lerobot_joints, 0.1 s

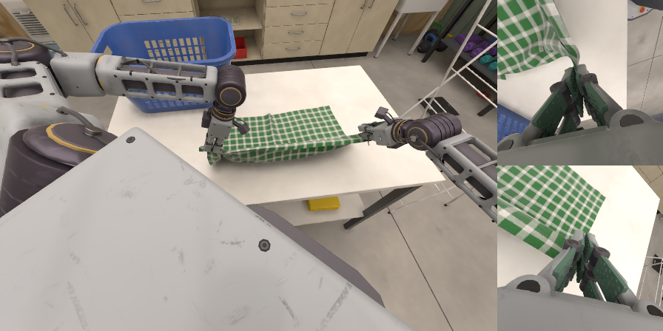R joints 66 32 -78 88 -120 46 -7, 700 5 173, 48 48 -74, 84 -48 24, 2. L joints 42 85 -58 134 78 -101 1, 323 380 178, -24 23 -94, -75 -66 2, 3. Torso joints 442. Camera 81 44 693, 42 33 -85, 61 -79 0
{"right_j1.pos": 65.8, "right_j2.pos": 31.7, "right_j3.pos": -78.5, "right_j4.pos": 88.2, "right_j5.pos": -119.8, "right_j6.pos": 45.9, "right_j7.pos": -6.7, "right_grip.pos": 2, "left_j1.pos": 41.8, "left_j2.pos": 84.7, "left_j3.pos": -57.6, "left_j4.pos": 134.4, "left_j5.pos": 77.6, "left_j6.pos": -101.0, "left_j7.pos": 0.8, "left_grip.pos": 3, "t1.pos": 441.9}

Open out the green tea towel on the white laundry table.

{"right_j1.pos": 65.6, "right_j2.pos": 33.0, "right_j3.pos": -80.6, "right_j4.pos": 88.8, "right_j5.pos": -117.5, "right_j6.pos": 51.0, "right_j7.pos": -8.1, "right_grip.pos": 2, "left_j1.pos": 38.1, "left_j2.pos": 82.4, "left_j3.pos": -60.3, "left_j4.pos": 135.0, "left_j5.pos": 75.8, "left_j6.pos": -98.2, "left_j7.pos": 7.6, "left_grip.pos": 5, "t1.pos": 442.1}
